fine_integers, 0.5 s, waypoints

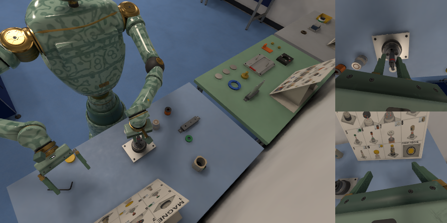R 550 -324 158, 81 13 -57, 15 -99 0, 110. L 537 -26 107, 0 0 -100, -30 -95 0, 29. Base. Camera 846 -204 855, -38 42 -82, 63 77 10
55046,-32359,15848,-27115,-2039,-14232,10973,53662,-2554,10712,31025,-4838,-49,2898,0,0,0

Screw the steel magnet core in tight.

55043,-32360,15842,-27115,-2038,-14229,10973,53638,-2640,10702,28796,12501,-22,2898,-5,-8,-1
